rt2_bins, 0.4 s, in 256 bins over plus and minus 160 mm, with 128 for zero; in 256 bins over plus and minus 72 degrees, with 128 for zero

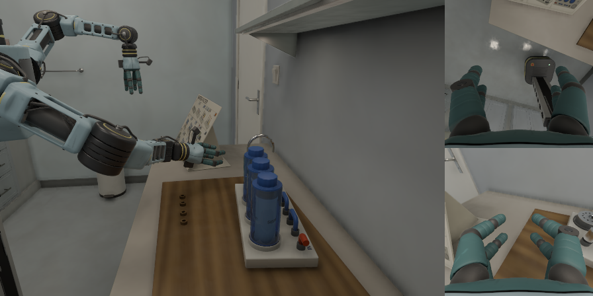R 654 -82 120, 94 19 -28, 18 -98 -6, 40, tips 19 -28 131, 19 28 131, -19 28 131, -19 -28 131. L 448 320 325, 0 0 -100, 0 -100 0, 112, tips 19 66 131, 19 -66 131, -19 -66 131, -19 66 131. Base. Camera 247 -970 470, 42 85 -32, 90 -44 0

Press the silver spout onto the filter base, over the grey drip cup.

0 130 178 129 139 142 171 159 128 127 128 128 129 128 128 129 128 128 127 128 128 128 128 128 128 128 0 128 128 128 128 128 128 128 128 128 128 128 128 128 128 128
